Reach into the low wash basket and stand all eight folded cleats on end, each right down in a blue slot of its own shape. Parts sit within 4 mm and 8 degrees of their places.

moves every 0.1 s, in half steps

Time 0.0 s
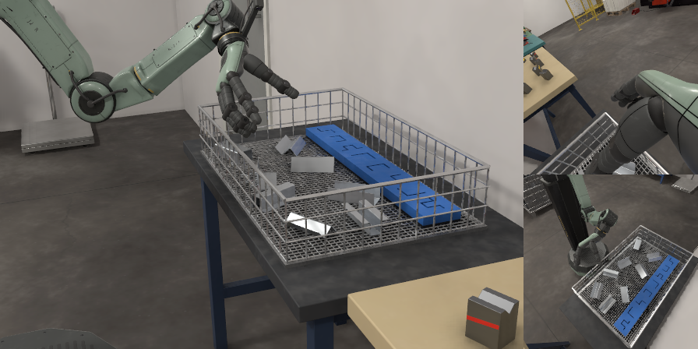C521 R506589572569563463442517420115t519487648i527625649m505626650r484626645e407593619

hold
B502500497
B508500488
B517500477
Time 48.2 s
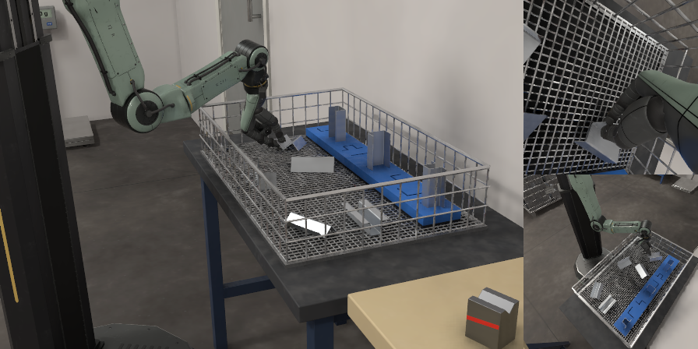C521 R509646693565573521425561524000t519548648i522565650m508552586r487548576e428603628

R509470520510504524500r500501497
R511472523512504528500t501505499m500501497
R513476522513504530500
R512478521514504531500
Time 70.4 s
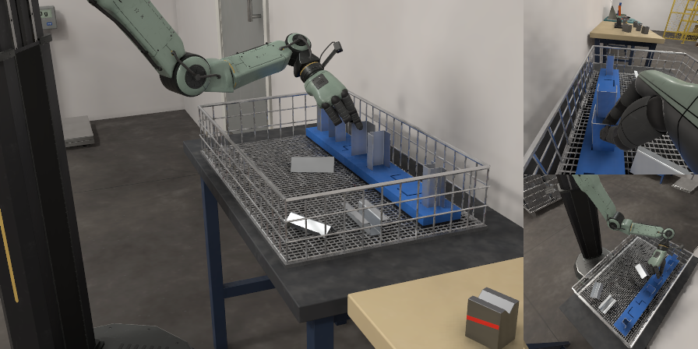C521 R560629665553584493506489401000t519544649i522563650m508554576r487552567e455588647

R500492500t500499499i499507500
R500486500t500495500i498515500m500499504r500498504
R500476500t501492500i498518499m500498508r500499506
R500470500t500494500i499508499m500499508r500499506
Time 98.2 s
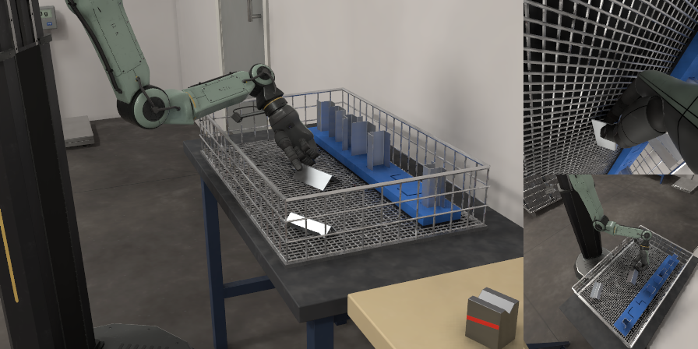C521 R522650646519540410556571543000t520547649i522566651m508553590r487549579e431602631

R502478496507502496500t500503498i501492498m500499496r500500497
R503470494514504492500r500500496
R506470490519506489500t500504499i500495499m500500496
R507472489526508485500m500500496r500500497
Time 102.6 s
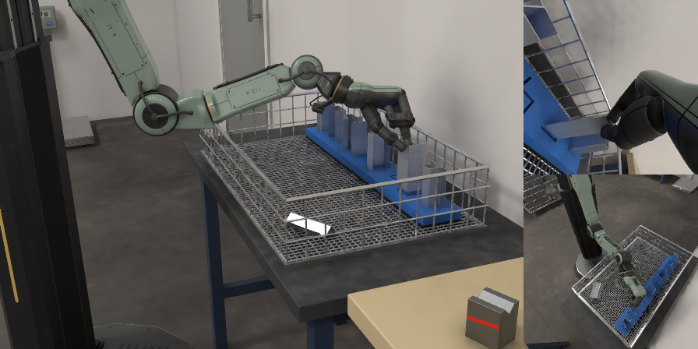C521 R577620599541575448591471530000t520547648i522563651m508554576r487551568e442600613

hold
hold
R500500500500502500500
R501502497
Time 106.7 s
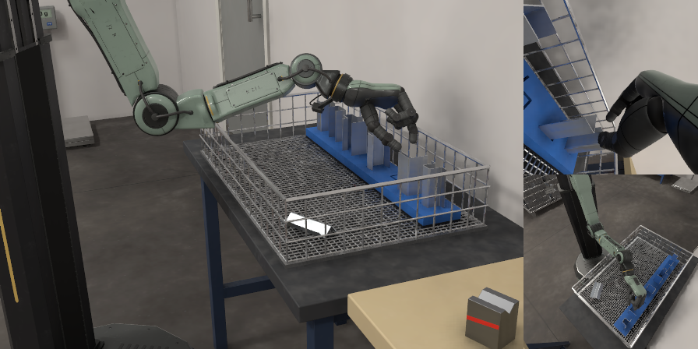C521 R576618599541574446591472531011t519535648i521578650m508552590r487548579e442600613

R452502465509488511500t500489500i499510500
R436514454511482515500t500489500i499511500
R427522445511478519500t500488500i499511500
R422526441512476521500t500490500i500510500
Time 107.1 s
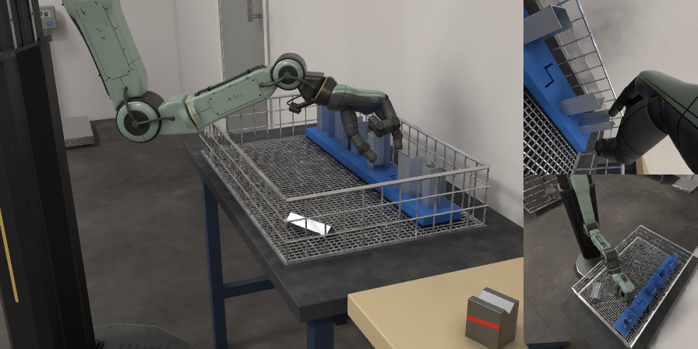C521 R563621590539581457589479541031t519521648i520591650m508552590r487548579e433603609

R417526442513474522500i500506500
R414528439512474525500
R412530436511474526500
R411530434509474527500
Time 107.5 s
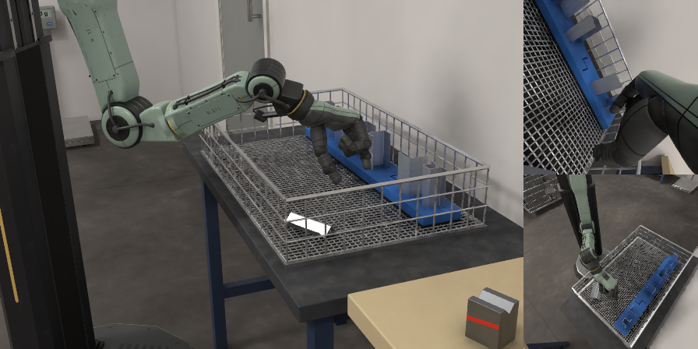C521 R543628578532591472581489557040t519515648i520597650m508552590r487548579e427604604

R415530438506474527500
R427530445505476525500
R444530459503484521500
R467532475502492515500
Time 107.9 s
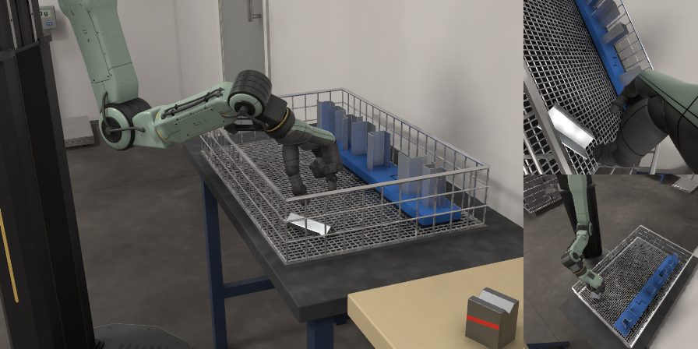C521 R526634567521596481571498570041t519515648i520597650m508552590r487548579e428603599

R487526489
R496512498499498503500
hold
hold
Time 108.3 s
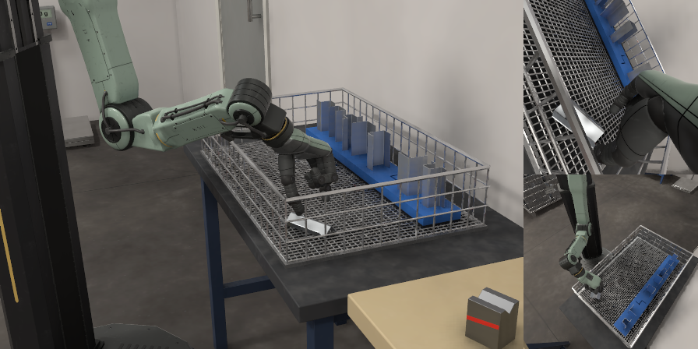C521 R524638565519596481569500572041t519515648i520597650m508552590r487548579e428603598

R500514500501502502500
R502530499
R500542500
R500546500
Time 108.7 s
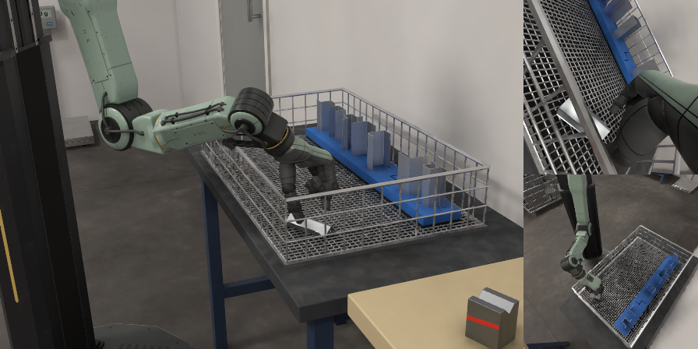C521 R524644565518597482570500571041t519515648i520597650m508552590r487548579e427603599

R500538500
R500528500
R500516500
hold
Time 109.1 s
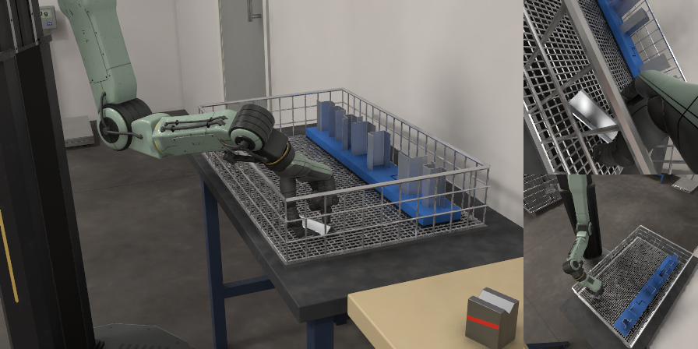C521 R525650565518597482570500571041t519515648i520597650m508552590r487548579e427604599

hold
hold
Rt500505500i500497500
Rt500507500i500495500
Ri500495500
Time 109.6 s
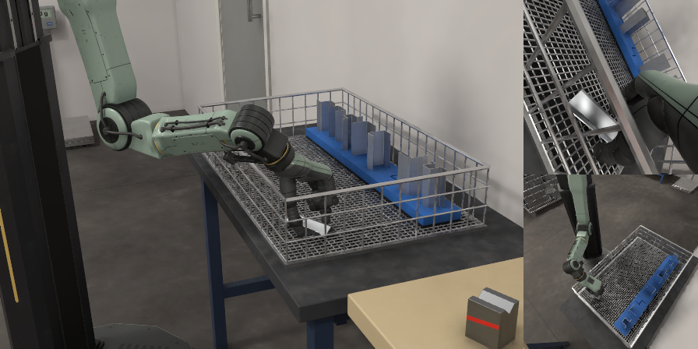C521 R524650565518597482570500571035t519519648i520595650m508552590r487548579e426604599

Rt500504500i500495500
Rt500503500i500495500
Rt500503500i500495500
Rt500499500i500499500
Rt500502500i500497500m500500498r500500499
R504500507500498500500m500500496r500500497
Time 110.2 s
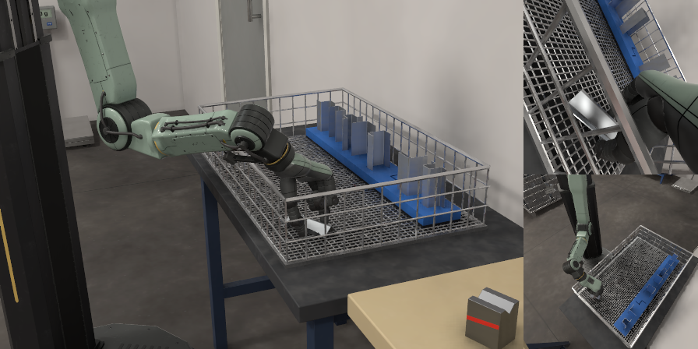C521 R525650565518597482570500571030t519522649i519590650m508552589r487548579e426604599

R512500516502496499500t500504500i500496500r500500496
R522498529502492499500t501505499i501496499m500500496
R528498539500488500500t501506499m500500497r500501497
R532500544500486500500i500496499
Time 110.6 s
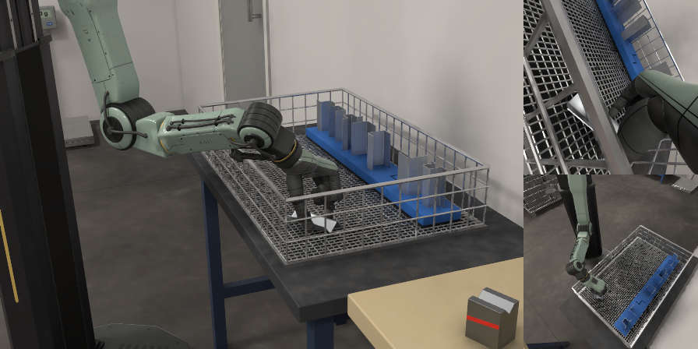C521 R529650572520597483566500575028t520524648i520588650m508553584r487549575e429603599

R532502544500484500500t500504500i500496500m500500498r500501498
R531500542500482500500
R531500542500480500500
R531500542500476500500
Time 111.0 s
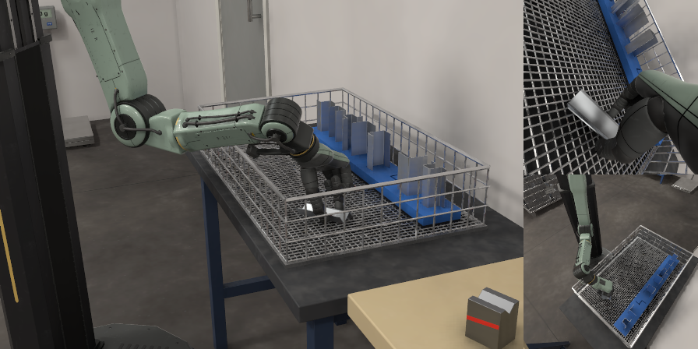C521 R536650581521597486555500584027t520524649i519588650m508553582r487550573e435602599

R531500542500474500500
R528500539502474499500
R527498538502472499500
R526498533500470500500
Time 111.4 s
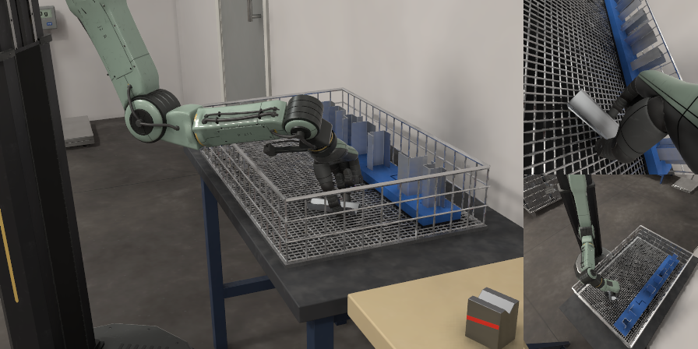C521 R543650590524597491536500593027t520524649i519587650m508553582r487550573e444599598

R525498532500468500500t500505499i501496499
R522498529500468500500
R519498528500468500500
R516500523500470500500
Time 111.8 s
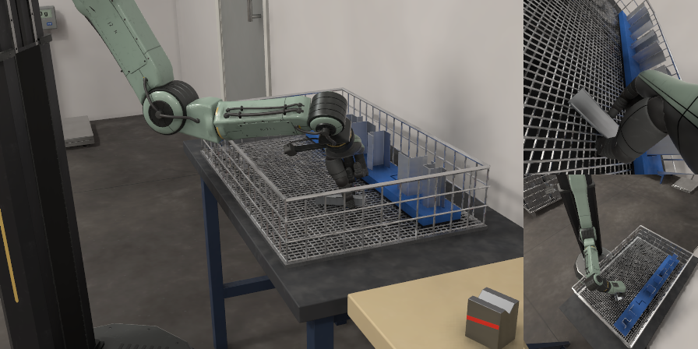C521 R548649597526597497512500599023t520527648i520585649m508553582r487550573e454594596

R512500516500476500500t499502500i500498500
R506500510500484500500
hold
hold
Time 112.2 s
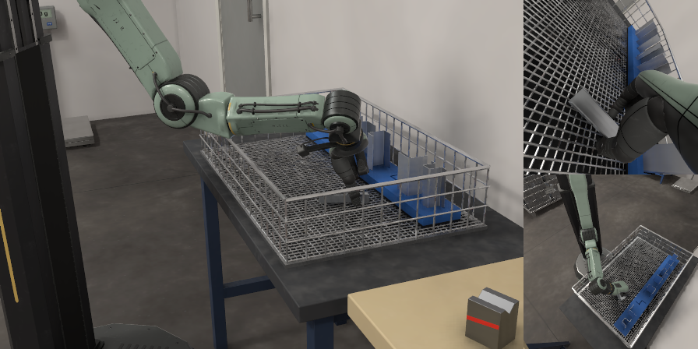C521 R550650600526597500499500600023t519527648i520585649m508553582r487550573e459591596

hold
R500498500t500501500i500499500
Rt500499500i500499500
R500498500i500501500
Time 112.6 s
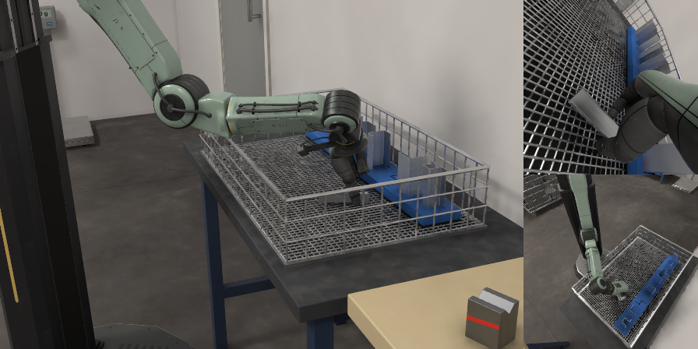C521 R550649600526597500499500600024t519526648i520585650m508553582r487550573e459591596

R500496500t500499500
Rt500499500i500502500
R500496500t500498500
R500492500t500494500i500505500
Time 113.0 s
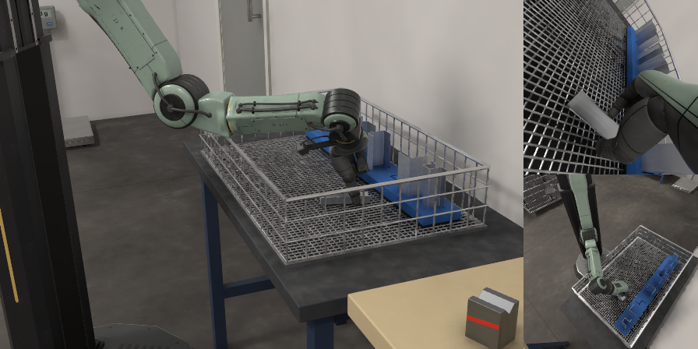C521 R550648600526597500499500600027t519524648i520588650m508553582r487550573e459591596

R500486500t500489500i500508500m500500504r500499503
R500476500i500508500m500500505r500499505
R500468500t501495500m500500506r500499505
R502466499i500503500
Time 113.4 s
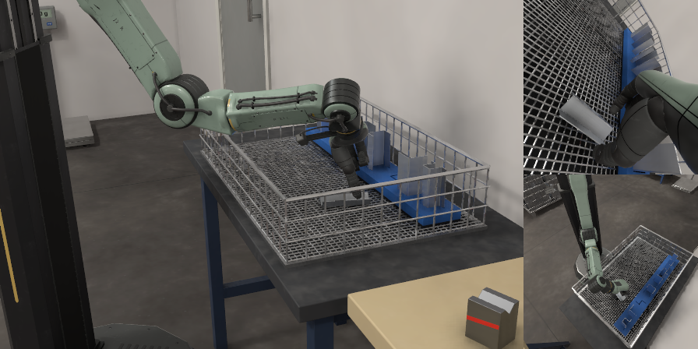C521 R550644600526596500499500600040t519514648i520596650m508552587r487549578e459591596

R500470500t500501500r500500502
R500478500m500500501
R500486500
hold
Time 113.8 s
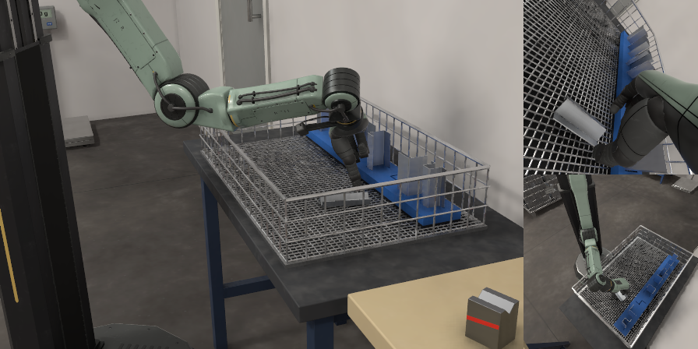C521 R550638600526596500499500600040t519515648i520597650m508552589r487549580e459591596

hold
hold
R500500500499508503500t500504500i500497500
R502500499499518505500t500507500i500493500
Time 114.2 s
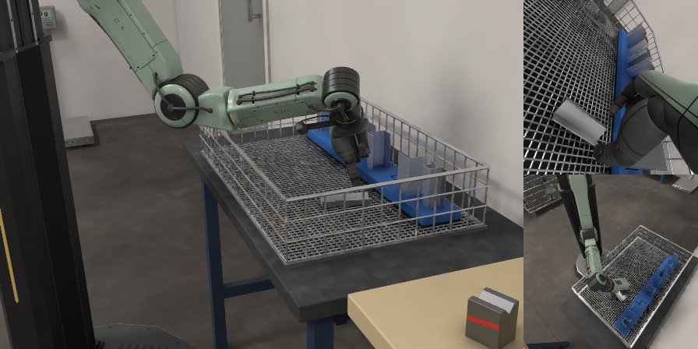C521 R550638600525597499504501600038t519517648i520595650m508552589r487549580e459591596

R502500499498532508500t500510500i500490500
R503498501497542511500t500511500i500489500
R503500501495548512500t500510500i500489500
R503500498496550514500t500509500i501489500
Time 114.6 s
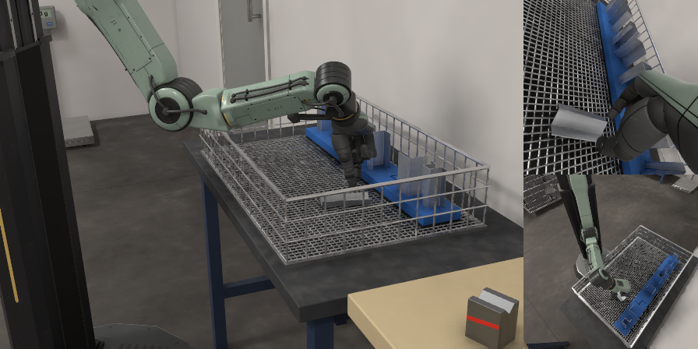C521 R550638599514599490536505593018t519530649i520582650m508552589r487549580e455593598

R505500497498550513500t500509500i501490500
R505500497501550513500t501500500i500499500
R505500497501550513500t500502499i500497499m500500498r500500498
R506498494501552513500t500501500i500498500m499500500r500499500
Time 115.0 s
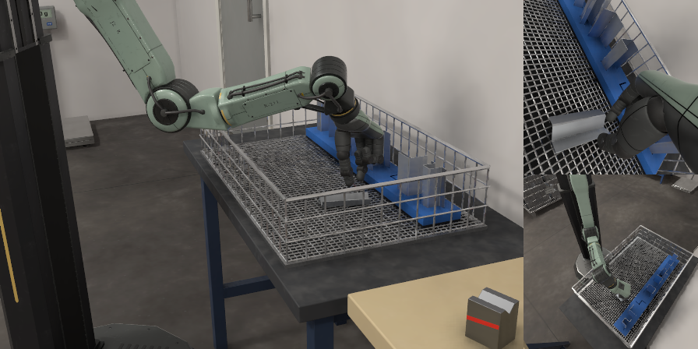C521 R551638598498599488568510572011t520534648i521576649m508552588r487549579e453595600

R504500495504552514500t500504500r500500501
R504500495507550512500m500500501r500500501
R503500494507550512500t500501500
R502500492507552512500t500503499i500497499m500500498r500500498
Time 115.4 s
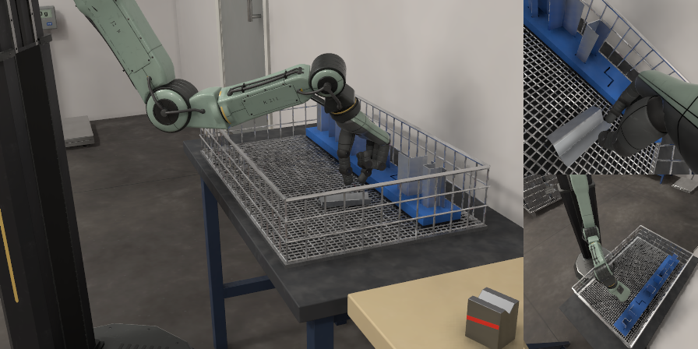C521 R551638597484599497590516541007t520537648i521574650m508552589r487548580e453595601

R503500494508552509500t500502500i500499500m500500501r500500501
R503500494509550508500t500502500i500498500m499500500r500500499
R502500492511550507500t500501500i500499500m500500498r500500498
R500500493511550507500t500499500i500501500m500500501r500500501
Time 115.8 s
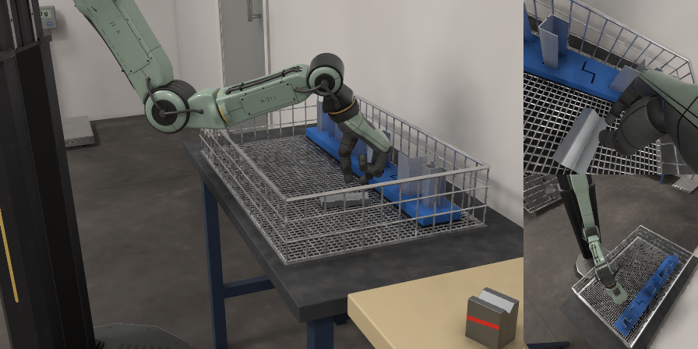C521 R551638596479597513598520504004t520539648i521572650m508552588r487548578e452595602

R500500493513552506500t500500501r500500501
R500500493512552505500m500500502
R499500491514552504500
R498502492513550502500
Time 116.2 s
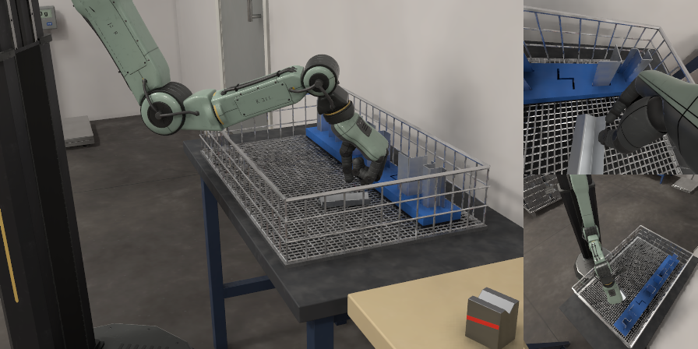C521 R551638595485594531591525468005t520539649i521574650m508552590r487548579e450597602

R498502492513550502500
R498500492513550499500
R496502493514552496500
R497502495514552496500
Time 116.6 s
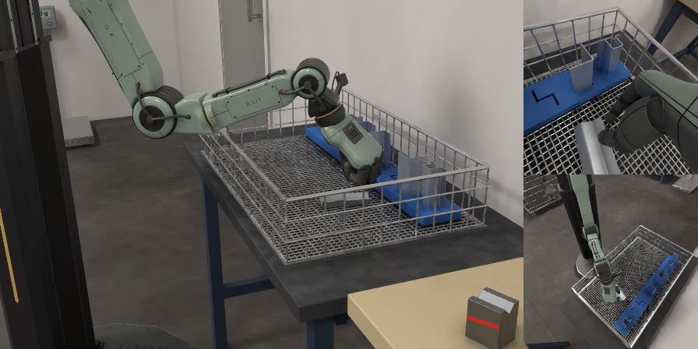C521 R551638594501590544572530437005t520539649i521574650m508552590r487548579e445599604

R497500495513550495500
R495502496510550494500
R495502496510552494500
R495502496511552491500
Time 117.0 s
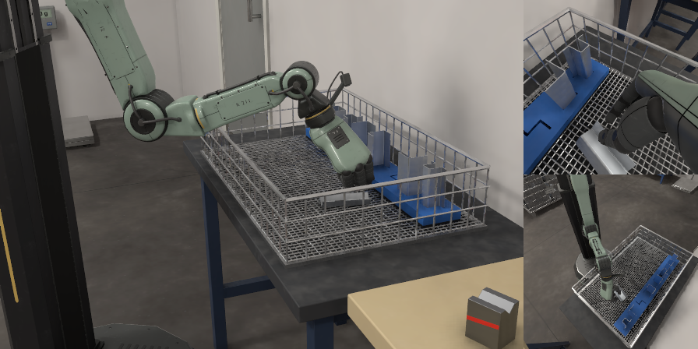C521 R552638593524585547544533417005t520539649i521574650m508552590r487548579e439601606

R496502498510550490500
R495504499510550490500
R495506499508546491500
R497508499505540493500
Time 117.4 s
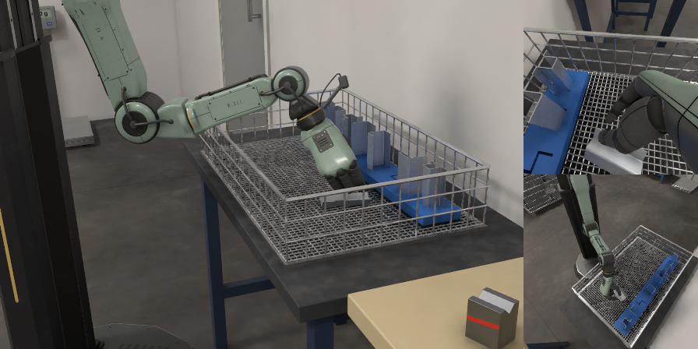C521 R551639592547579539514537408005t520539649i521574650m508552590r487548579e434603609

R498516501503526494500
R498522501502514496500
R498514501
R500504500
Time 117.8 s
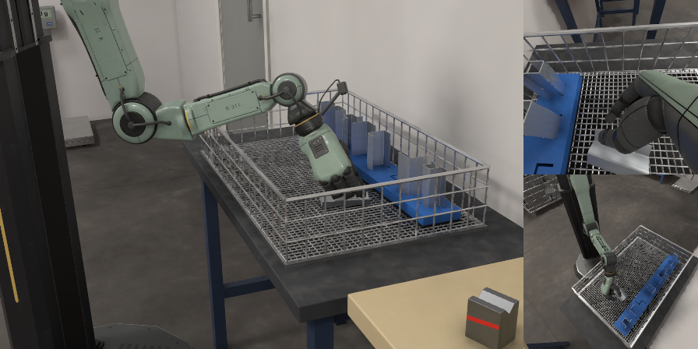C521 R551642592552578535506538408005t520539649i521574650m508552590r487548579e432603610

hold
hold
R505508504
R507518508497500499500
R509524511
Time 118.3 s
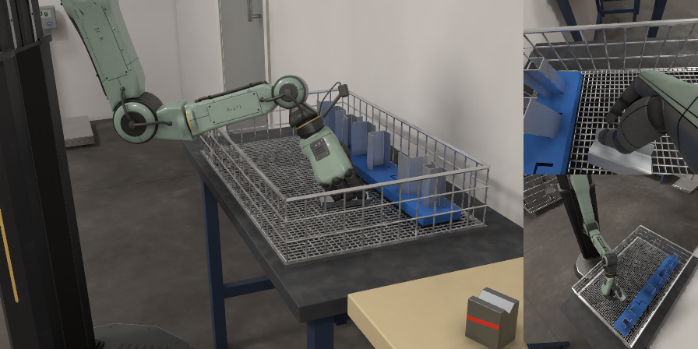C521 R552644593552578535506537407005t520539649i521574650m508552590r487548579e432603610

R510528513
R509526511500502500500
R508522509
R504514507
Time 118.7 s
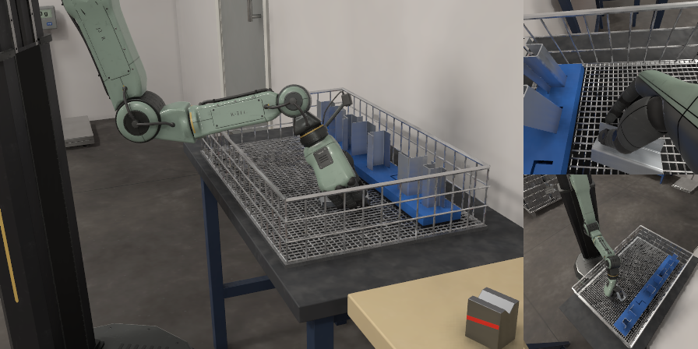C521 R554650595552578534505537407005t520539649i521574650m508552590r487548579e433603611

R502508503
hold
R500502500
Rt499499499
hold
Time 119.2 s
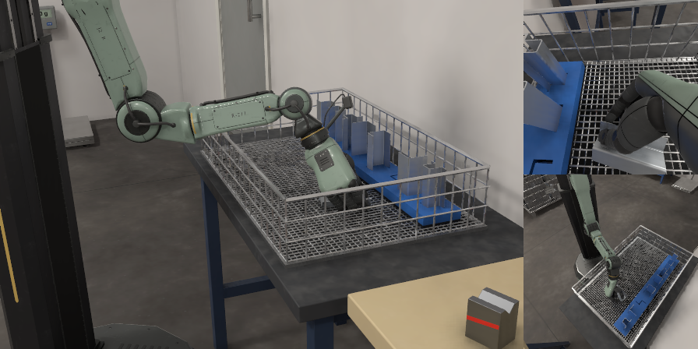C521 R555651596553578534505537407005t520539649i521573650m508552590r487548579e434603611

Rt499503500
Rt500504500i500497500
hold
Rt500505500i500497501
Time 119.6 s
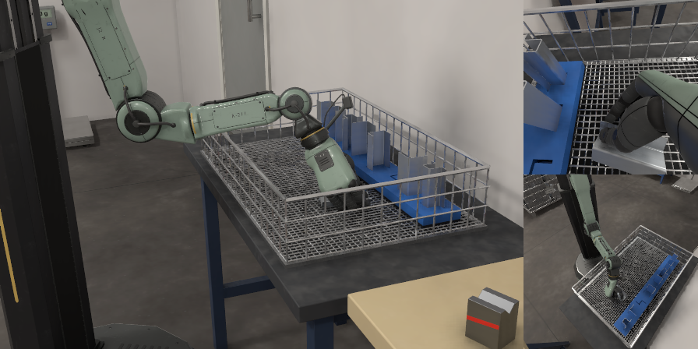C521 R555651596552578534505537407000t520542649i521571650m508552590r487548579e434603611

Ri501497500
Rt500504500i501495500
Rt500504500i501495500
Rt500499500i500496500
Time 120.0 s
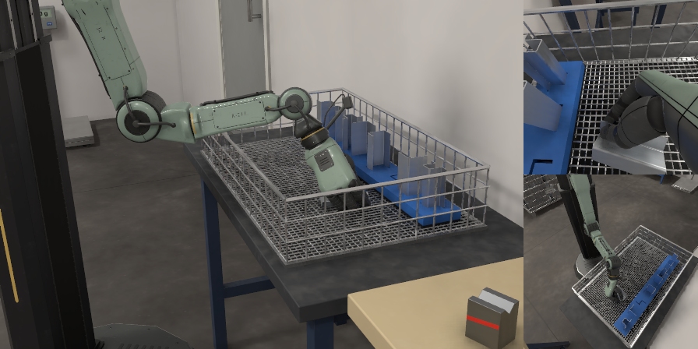C521 R555651596552578534505537407000t520547649i522567651m508552590r487548579e434603611

Rt500501499i500499499
Rt500504498i500497498m500500497r500500498
Rm500499496r500500497
R500494500t500504499r500500496
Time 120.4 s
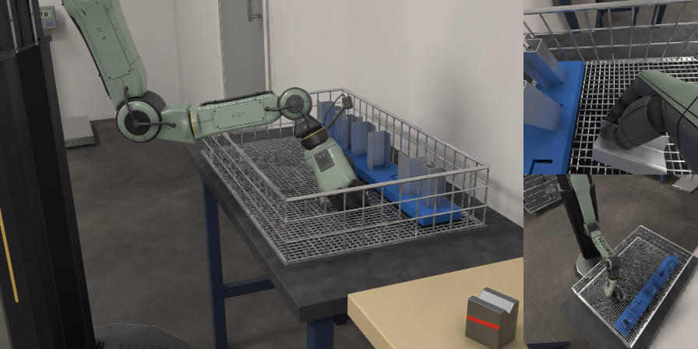C521 R555651596552578534505537407000t520547648i522567650m508552587r487548577e434603611

R500488500m500500496r500500497
R501480502498500501500r500501497
R501472502493502504500
R502464503488506507500
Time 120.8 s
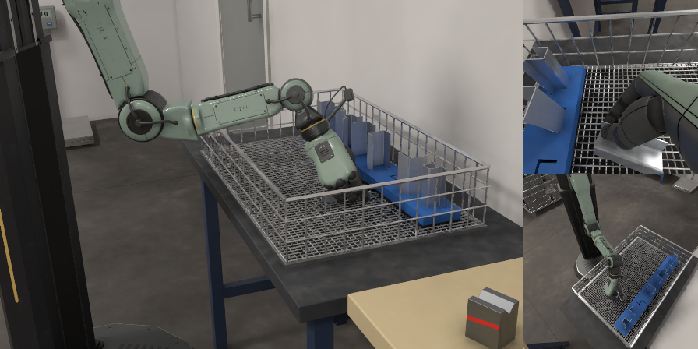C521 R555646596551580530503534406000t519548648i522566650m508552584r487549574e435603611

R503462505484510512500
R503464505479512515500
R503464505477512516500
R503466505477512516500
